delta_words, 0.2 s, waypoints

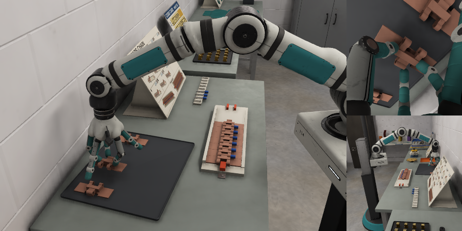R -210 642 854, -2 100 -6, -78 2 63, 40, tips 0 -28 147, 107 -34 135, 17 24 147, -16 22 145, -103 -34 138. Base. Camera 703, -1 50 87, 100 2 0

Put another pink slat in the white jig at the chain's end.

R right 40 up 3 away 30 ccw 1 tipright 1 close 15t500503499i500500500m498496498r500501500l496499497 B500500500
